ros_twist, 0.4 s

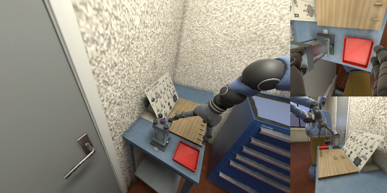R 548 -145 171, 13 33 -94, -34 -87 -35, 152, tips 0 -91 177, 15 91 178, -15 91 178. Base. Camera 142 11 619, 82 17 -55, 20 -98 -1

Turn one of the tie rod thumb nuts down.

twist: {linear: {x: -0.042, y: 0.027, z: 0.018}, angular: {x: 0.00, y: 0.00, z: 0.00}}
gripper: {position: 0.152}
thumb: {thumb_x: 0.000, thumb_y: 0.000, thumb_z: 0.000}
index: {index_x: 0.000, index_y: 0.000, index_z: 0.000}
middle: {middle_x: 0.000, middle_y: 0.000, middle_z: 0.000}
cmd_vel: {linear: {x: 0.000, y: 0.000}, angular: {z: 0.000}}
